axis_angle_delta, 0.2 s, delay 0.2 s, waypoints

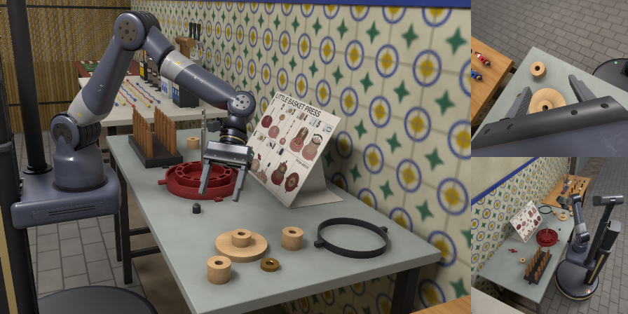R 339 -449 161, -43 -43 -80, -71 70 0, 75. Base. Camera -16 -1335 587, 38 86 -33, 92 -40 3

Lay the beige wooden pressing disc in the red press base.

position: 5.8 -0.5 -6.3; rotation: -0.49 0.39 0.78 15.6
base: 0.0 0.0 0.0
